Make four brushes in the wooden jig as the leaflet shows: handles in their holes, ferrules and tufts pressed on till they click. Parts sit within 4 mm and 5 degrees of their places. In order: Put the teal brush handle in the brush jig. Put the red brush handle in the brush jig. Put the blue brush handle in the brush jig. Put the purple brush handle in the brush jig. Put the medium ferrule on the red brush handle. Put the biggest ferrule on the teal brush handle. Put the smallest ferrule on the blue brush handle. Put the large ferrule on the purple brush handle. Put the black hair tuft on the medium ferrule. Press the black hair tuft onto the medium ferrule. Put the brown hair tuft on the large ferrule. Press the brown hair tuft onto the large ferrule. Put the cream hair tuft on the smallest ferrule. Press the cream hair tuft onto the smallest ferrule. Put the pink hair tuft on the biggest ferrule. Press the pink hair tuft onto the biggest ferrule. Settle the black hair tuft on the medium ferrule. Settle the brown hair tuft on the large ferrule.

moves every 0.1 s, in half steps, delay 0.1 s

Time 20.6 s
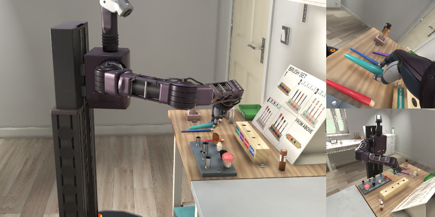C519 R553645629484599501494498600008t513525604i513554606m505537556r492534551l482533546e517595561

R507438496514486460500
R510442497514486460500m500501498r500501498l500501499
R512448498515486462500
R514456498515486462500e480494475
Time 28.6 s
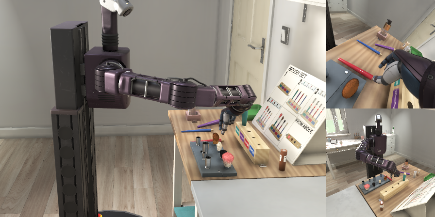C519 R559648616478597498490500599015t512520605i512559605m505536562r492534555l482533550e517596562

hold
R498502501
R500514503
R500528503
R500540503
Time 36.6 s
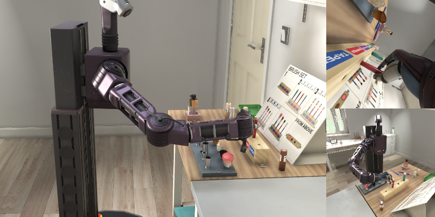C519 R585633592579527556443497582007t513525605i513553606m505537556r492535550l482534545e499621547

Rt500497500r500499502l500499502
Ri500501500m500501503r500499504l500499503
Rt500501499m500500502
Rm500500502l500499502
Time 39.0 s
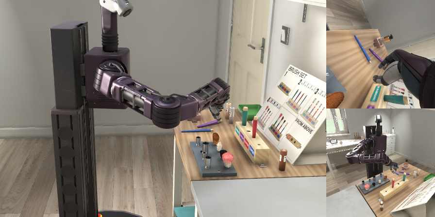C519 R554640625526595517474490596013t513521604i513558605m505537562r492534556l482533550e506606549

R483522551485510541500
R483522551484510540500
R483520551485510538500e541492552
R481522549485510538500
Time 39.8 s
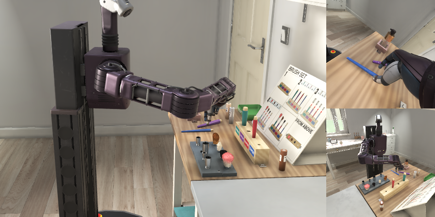C519 R547648641482598499489499599013t513521604i513558605m505537562r492534556l482533550e519605566

hold
R498500504
R497498503500500500500
hold
R498500501
R498512501
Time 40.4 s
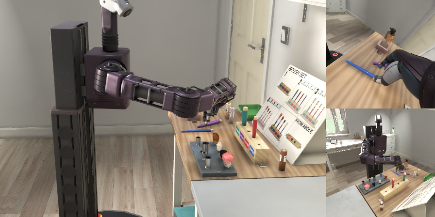C519 R546649642478597498490500599013t513521604i513558605m505537562r492534556l482533550e520605569

R500524503
R500536503
R500538503
R497536503500500500500
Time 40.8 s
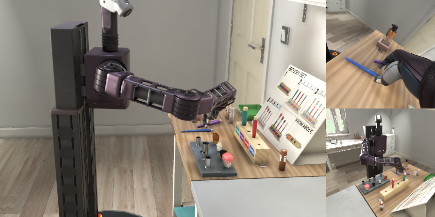C519 R546653642477597498490500599013t513521604i513558605m505537562r492534556l482533550e520608569

R497528503
R497518503
hold
hold
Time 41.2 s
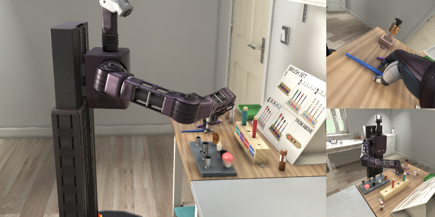C519 R546658643477597498490500599013t513521604i513558605m505537562r492534556l482533550e520611570

Rt500504500i500497500
hold
Ri500497500
Rt499504500i500496500
Rt499504500
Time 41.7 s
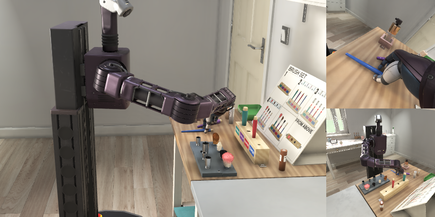C519 R546658642477597498490500600010t513523604i513555605m506537562r492534556l482533550e520611570

Rt499505500i500496500
Rt499505500i500496501
Rt500506500
Rt500507500i501494500
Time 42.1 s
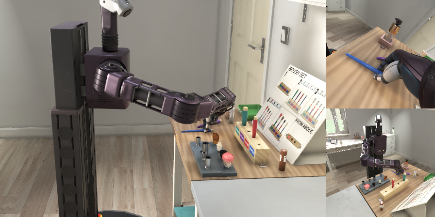C519 R546658642477597498490500600006t513526605i513551606m505537562r492534556l482533550e520611570

Rt500508499i501496499
Rt500507498i501493498
Rt500512496i501489496m500500498r500500498l501500499
Rt501515494i503486494m500500497l501500498
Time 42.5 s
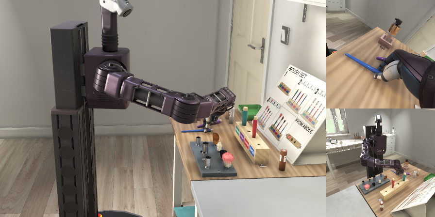C519 R546658642478597498490500600003t513527606i513549606m505537562r492534556l482533550e520611570

Rr500500497
R500496503i502487495m500500497l501500498
R500484503r500500498l500500498
R500462500502500499500t501513496i500489496m500500497r500500498l500500498e502474493
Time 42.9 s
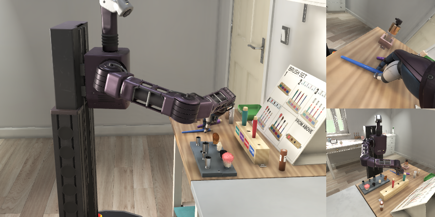C519 R546658642477597498490500599002t513528605i515547606m506537559r492534553l483533547e520611570

R501440494502500496500t502508498i501492498r499500498l500500498
R507428484503498487500t502507498i501493498m500500497r499500498
R514428467505496475500m500500499r500501499l500501499
R521430454509494464500
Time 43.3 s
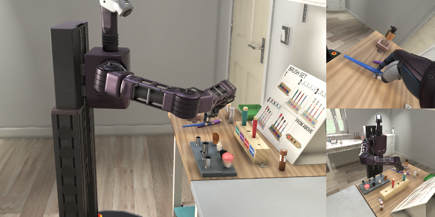C519 R547649641481598499490499599002t513528605i513549606m506537556r492533550l482533545e520605567

R523434447509494458500l500501500
R526434447509494458500
R526438447508494460500
R528442446509494461500e463480453
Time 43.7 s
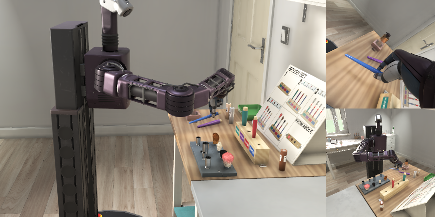C519 R552636632506600505485496599003t513528605i513548606m506537556r492534550l482534545e514600557

R528450443509494458500e462484454
R529458442509494458500
R531468438509494458500
R533476436509494461500
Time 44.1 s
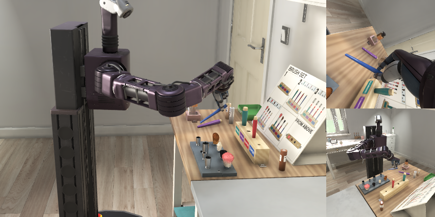C519 R560625620535593513479495598003t513528605i513548606m506537556r492534550l482534545e505598546

R534484435509494461500
R536486434509494458500
R536488431509494458500
R536490431509494458500e461516475
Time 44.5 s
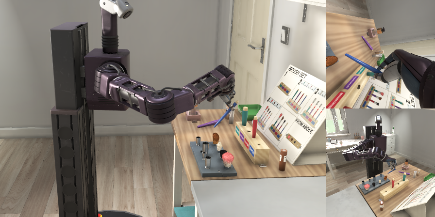C519 R568621607557579520474494596003t513528605i513548606m506537556r492534550l482534545e497602540

R536490431509494458500
R537490432509496458500
R537490432509496458500
R537490432509494458500
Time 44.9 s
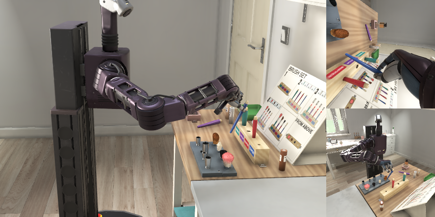C519 R574619595573562527469495595003t513528605i513548606m506537556r492534550l482534545e492604537

R536490436508494460500
R534494443508496462500t500508498i501492497
R528500453506496466500t500507498
R522506464505496472500
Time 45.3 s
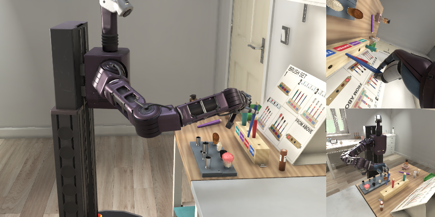C519 R583617582587537533465498594003t513528605i513548606m506537556r492534550l482534545e490611538

R515508474505498481500i501493498
R510506484503500487500
hold
Rm500500501
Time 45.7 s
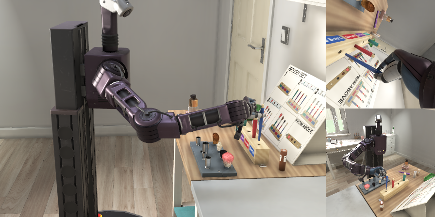C519 R586618577590526536463500593003t513528605i513548606m506537556r492534550l482534545e491614539

hold
hold
R497506503
R497512503501500502500
R497516503
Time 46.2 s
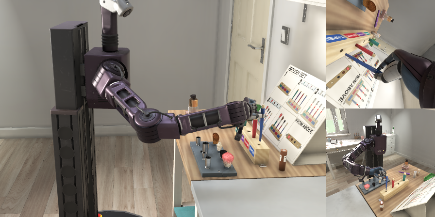C519 R586618577590525535463500593003t513528605i513549606m506537556r492534550l482534545e491615539

R497518503
R497526503
R500534503
R500544503
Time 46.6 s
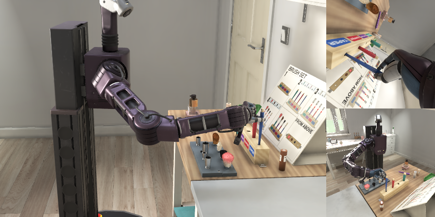C519 R585622577590526535463499593003t513528605i513549606m506537556r492534550l482534545e490617539

R500550503e499534514
R498544501e499534514
R498532501e500528513
hold
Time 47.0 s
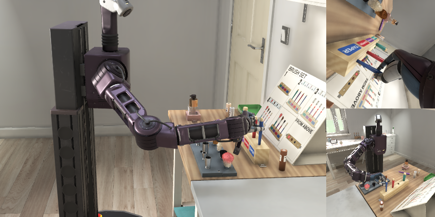C519 R586631577590526536463499593003t513528605i513549606m506537556r492534550l482534545e490622542

R497504503
hold
hold
hold
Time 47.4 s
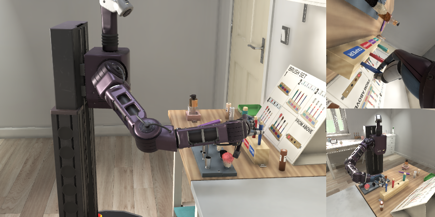C519 R585633577590526535463499593003t513528605i513549606m506537556r492534550l482534545e490624542

Rt500504499i500496499
Rt501500500i500499500
Rt500498500i500502500
Rt500496500i500504500
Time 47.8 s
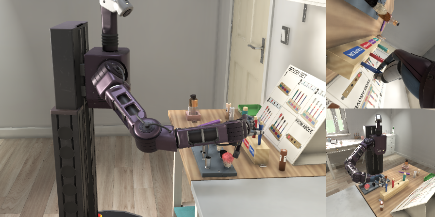C519 R585633577590526535463499593004t513527605i513550606m506537556r492534550l482534545e490624542

Rt499495500i499507499m500500501r500500501l500500501
Rt499497499i499505499m500499503r500500502
Rt500500499m500500504
Rt500501500i501500500m500500504r500500502l500500501
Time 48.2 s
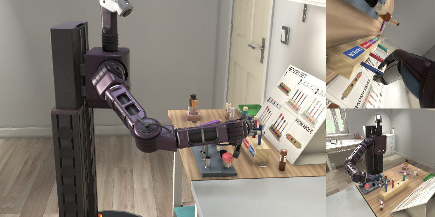C519 R585633577590526535463499593011t513522604i512555605m506536559r492534551l482534546e490624542

R494494499t500499500i500501500m500500502l500500501
R485486497m500500502r500500502l500500501
R469480510498498504500t500496500i500505500l500500501
R455480537493498514500t500496500i500504500r500500502l500500501
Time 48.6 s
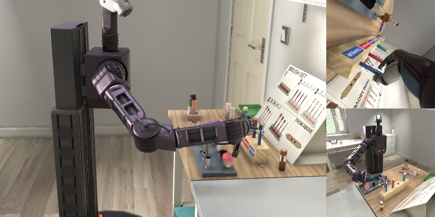C519 R583631577590527536463499593013t513521604i513557605m506537562r492534554l482534547e488623540

R447484568488496523500l500499503
R443490594484496531500
R446496607484496534500e507462489
R452502611482496538500
